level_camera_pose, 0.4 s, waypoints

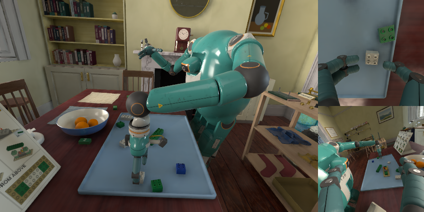R -55 52 1073, 13 11 -98, -95 28 -10, 126, tips 0 -75 146, 12 74 147, -12 74 147. L -45 385 385, 0 100 0, -4 0 -100, 48, tips 0 33 130, 12 -32 130, -12 -32 130. Base. Camera 427, 2 37 93, 100 -5 0
R486513518513511402405528490126t500500500i500500500m500500500 L489596346500600500496500400048t500500500i500500500m500500500 B500500500

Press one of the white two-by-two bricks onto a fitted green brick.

L489600346500600500494500400037t500493500i500506501m500506501
